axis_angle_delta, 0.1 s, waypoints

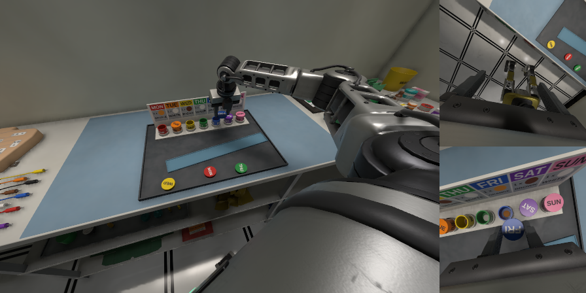R 540 -384 106, 32 -12 -94, -35 -94 0, 44. L 305 154 373, 0 0 -100, 0 -100 0, 110. Base. Head -37 46. Camera 105 -48 461, 56 -42 -72, -60 -80 0

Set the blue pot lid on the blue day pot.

right position: 3.8 0.3 -0.2; rotation: -0.29 -0.40 -0.87 0.9; gripper: 4.0
left position: 0.0 0.0 0.0
base: 0.0 0.0 0.0
head: 0.1 0.0
